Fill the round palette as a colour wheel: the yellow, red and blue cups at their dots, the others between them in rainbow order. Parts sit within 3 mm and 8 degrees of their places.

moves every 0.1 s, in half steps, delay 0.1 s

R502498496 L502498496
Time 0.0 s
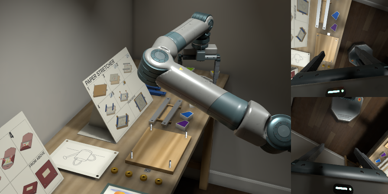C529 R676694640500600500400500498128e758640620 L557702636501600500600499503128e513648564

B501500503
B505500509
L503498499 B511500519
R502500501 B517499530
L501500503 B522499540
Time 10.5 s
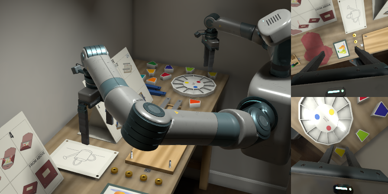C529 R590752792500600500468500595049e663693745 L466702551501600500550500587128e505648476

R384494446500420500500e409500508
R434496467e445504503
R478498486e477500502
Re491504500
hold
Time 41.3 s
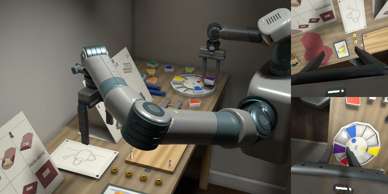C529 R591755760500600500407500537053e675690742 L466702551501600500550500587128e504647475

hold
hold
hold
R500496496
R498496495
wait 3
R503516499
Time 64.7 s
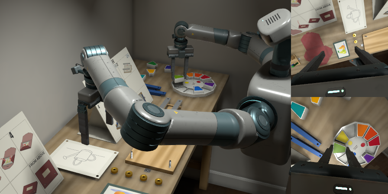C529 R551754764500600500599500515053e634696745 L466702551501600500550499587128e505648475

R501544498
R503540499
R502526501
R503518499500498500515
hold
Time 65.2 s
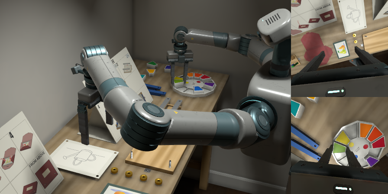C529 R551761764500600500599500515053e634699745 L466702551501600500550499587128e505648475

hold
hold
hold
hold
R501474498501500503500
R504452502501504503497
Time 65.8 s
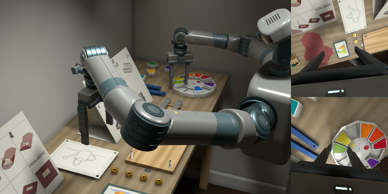C529 R551763764500600500599500515068e634700745 L466702551501600500550499587128e505648475

R520432517501520503500
R543430535499542502500
R569444562498568499500
R589458581498588499500
R600478591498600499500
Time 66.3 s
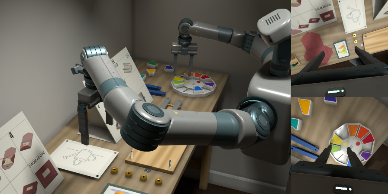C529 R560751772499600500599501485065e640695746 L466702551501600500550499587128e505648475

R603490593500604500500
R593496583500594500500
R577498568500578500500
R550498543500550500500
R527498523
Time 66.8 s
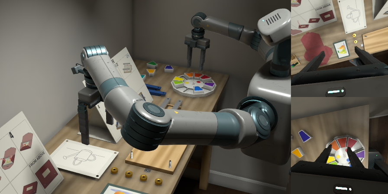C529 R576750787499600499574500433065e649694746 L466702551501600500550499587128e505648475

hold
hold
hold
B500500501
B502497508
B506493523
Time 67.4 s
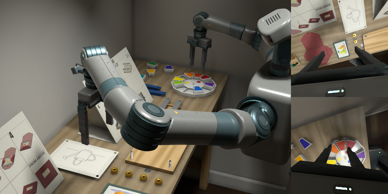C529 R578750789499600500570500428065e651694746 L466702551501600500550500587128e505648475

B512487540
B516483554
B519480564
B521479571
B522478574
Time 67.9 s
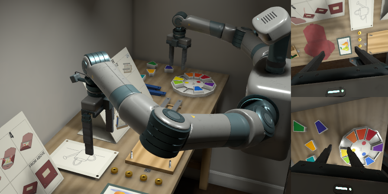C529 R545750788499600500580500439065e623694756 L470702536501600500536500593128e519648467

B521478572
B518480565
B515484554
B511488540
B506493523
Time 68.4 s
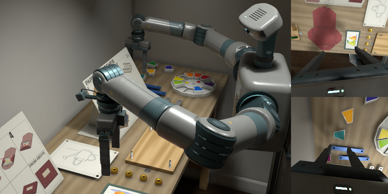C529 R493750776500600499592500460065e578694763 L480702513501600500513500599128e544648457

hold
hold
hold
R501498498
hold
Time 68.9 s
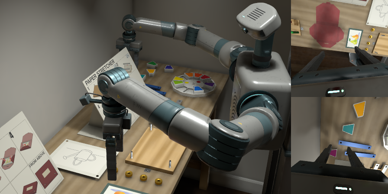C529 R486749772499600500593501464065e570694763 L483702509500600501509499600128e549648456

hold
hold
hold
R470514476
R440532454
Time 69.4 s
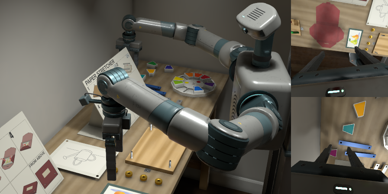C529 R485750772499600499593500464065e570694763 L483702509501600500509500600128e549648456

R423550441501500498500
R429554446
R454540463
hold
hold
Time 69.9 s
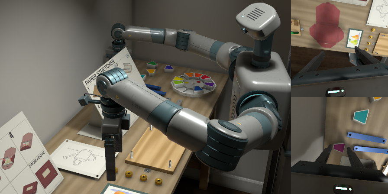C529 R473759763501600500593499464065e558698757 L482703509501600500509500600128e549648456

hold
R501498498
hold
hold
hold
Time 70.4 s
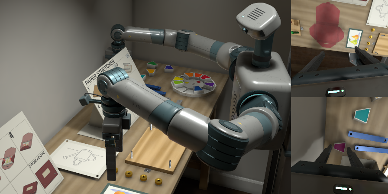C529 R472759762500600500593500464065e557698756 L483702509501600500509499600128e549648456

R501498498
hold
R501498498
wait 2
R503514499
R503530499
R503538499
R501532498
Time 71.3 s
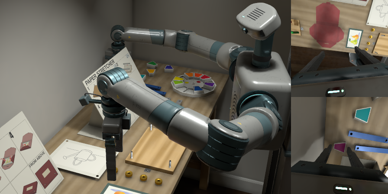C529 R472761762500600500593500463065e557699756 L483702509501600500509499600128e549648456

R501520498
hold
hold
R503498499500502500484
hold
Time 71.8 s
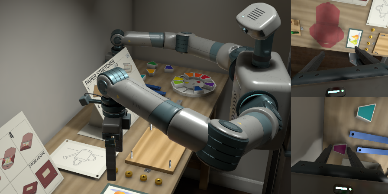C529 R472766762500600500593500464065e557701756 L483702509501600500509500600128e549648456

hold
hold
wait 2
R503468499
R507440499500498500500
R529422501499496502500
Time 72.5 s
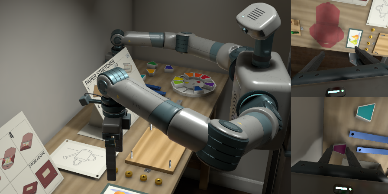C529 R472764762500600500593500463053e557699756 L483702509501600500509500600128e549648456

R559424503500492500500
R596442506500488500500
R626458508500484500500
R641478509500482500500
R648488508498482499500
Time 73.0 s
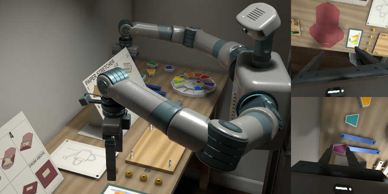C529 R484752763500600501595501468053e569695762 L483702509501600500509499600128e549648456

R648496508498482499500
R650498509498480499500
R651500507499480497500
R651498507499480497500
R649498506498482499500
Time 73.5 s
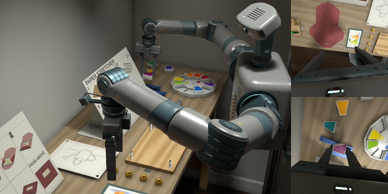C529 R513751765499600501598501481053e599690770 L483702509501600500509499600128e549648456

R650498509498482499500
R650498509498482499500e642448485
R650498509498480499500
R649498506498480499500
R648500508498482499500
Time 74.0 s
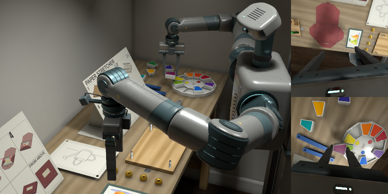C529 R543751767499600500600501494053e628679768 L483702509501600500509499600128e549648456

R648498508500482500500
R648498508500482500500e628454442
R648500508501482498500e625458435
R644504508501482498500e618466432
R630512505498484499500e600476436
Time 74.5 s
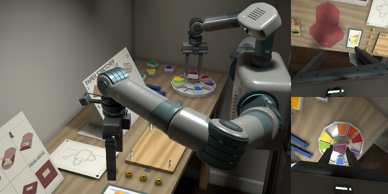C529 R572751769499600500600501507053e656668758 L483702509501600500509499600128e548648456

R607518505498486499500e579484446
R571516502
hold
hold
hold
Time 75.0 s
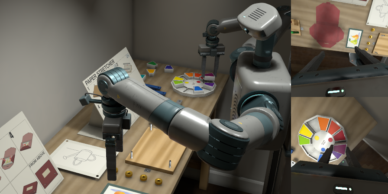C529 R592754770500600499599500515053e671665748 L483702509500600500509499600128e548648456

hold
R503498499
hold
hold
R502500501
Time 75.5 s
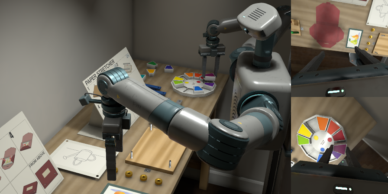C529 R592754770500600500599500515053e671665748 L483702509501600500509500600128e548648456

hold
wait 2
R503516499
R503534499
R500542500
R502540501
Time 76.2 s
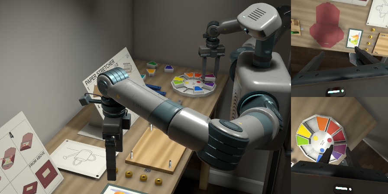C529 R592757770500600499599500515053e671665748 L483702509501600500509499600128e548648456

R500528500
R503518499502500501515
hold
hold
hold
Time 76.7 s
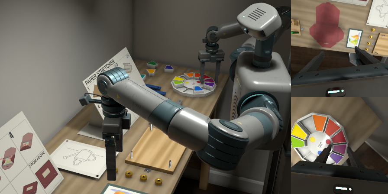C529 R592763771500600500599500515068e670666750 L483702509501600500509500600128e548648456

hold
hold
R501476498e506502496
R496454503500496500497
R478444518500480500500
R453450539500458500500
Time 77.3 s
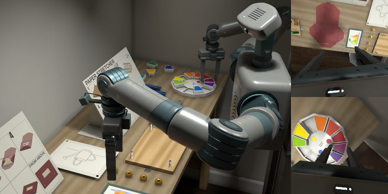C529 R592759771500600500599500516065e670666749 L483702509501600500509500600128e548648456

R419464567500432500500
R396476586500412500500e399536566
R382486599500400500500e382546570
R376492603500394500500
R375496605502392501500
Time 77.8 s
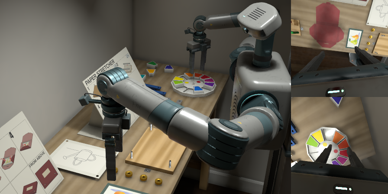C529 R574753785500600499578500563065e657670758 L483702509501600500509500600128e548647456

R375498605502392501500
R375498605504392502500
R375498605504394502500
R375498605504394502500
R378500604502394501500
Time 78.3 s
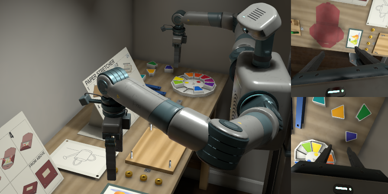C529 R549752806500600499515501599065e628680768 L483702509501600500509500600128e548648456

R387502595502402501500
R396506586504412500500
R411510574504422500500e334524483
R429518560504438500500e352516474
R446524549504450500500
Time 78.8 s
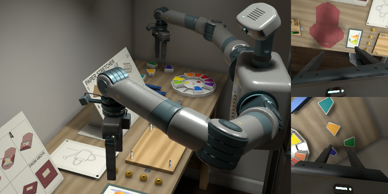C529 R527754824500600498453502588065e594690769 L483702509501600500509500600128e549648456

R457528541504460500500
R469524529504470500500
R482514518
hold
hold
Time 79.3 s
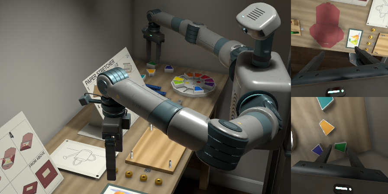C529 R519759831500600499434501575065e571691763 L483702509501600500509500600128e549648456

hold
hold
hold
hold
R501496498
hold
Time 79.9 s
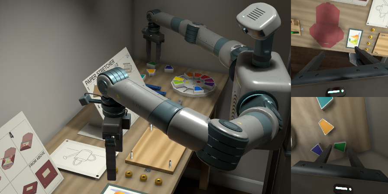C529 R519759831500600500433500575065e570691763 L483702509501600500509500600128e549648456

R500496496
hold
hold
hold
R504498497
R504512497
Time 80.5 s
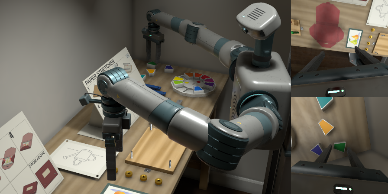C529 R519759831500600500433500575065e570691763 L483702509501600500509500600128e549648456

R504528497
R502536496
R501532498
R501520498
hold
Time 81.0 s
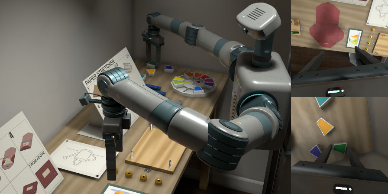C529 R519764831500600500433500575065e570693763 L483702509501600500509500600128e549648456

hold
R502496496500498500484
hold
hold
hold
